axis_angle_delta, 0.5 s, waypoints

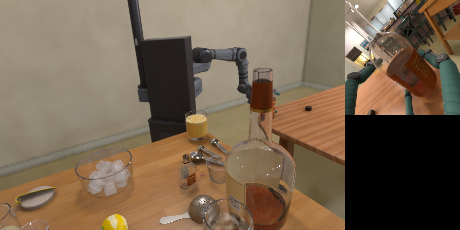R 249 -476 841, -75 -65 -11, -65 76 -1, 116. Base. Camera -1143 -511 1364, 83 41 -38, 40 -91 -10

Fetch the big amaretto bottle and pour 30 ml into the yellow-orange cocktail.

position: -0.1 0.0 1.7; gripper: 10.7
base: 0.0 0.0 0.0
